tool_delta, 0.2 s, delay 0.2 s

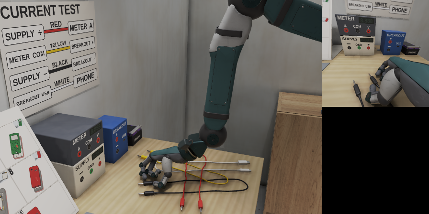R -34 506 763, -45 80 -40, -67 0 74, 18, tips 17 24 106, 17 70 108, 6 44 74. Base. Camera 1330, 0 33 94, 100 0 0

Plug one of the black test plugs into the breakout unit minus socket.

R498500502500500500501t500500500i500501500m500500500
